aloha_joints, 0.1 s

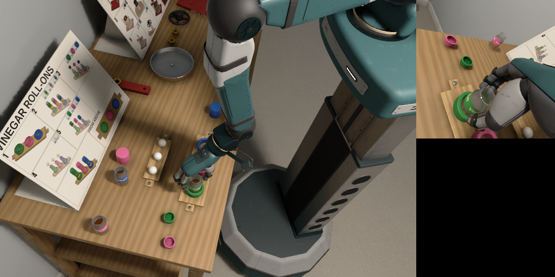R joints -9 86 111 -55 1, 442 78 64, 1 1 -100, 99 15 1, 48, tips 15 15 124, 24 78 126, 7 78 125. Torso joints 971. Base. Camera 577 514 987, -18 -52 -84, -97 22 8
[-0.162, 1.501, 1.935, -0.951, 0.019, 0.50, 0.015, 0.015, 0.124, 0.024, 0.078, 0.126, 0.007, 0.078, 0.125, 0.971, 0.000, 0.000, 0.000]

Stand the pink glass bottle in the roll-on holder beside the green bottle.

[-0.164, 1.421, 2.012, -0.949, 0.021, 0.51, 0.016, 0.015, 0.124, 0.024, 0.078, 0.126, 0.007, 0.078, 0.125, 0.971, 0.000, 0.000, 0.000]
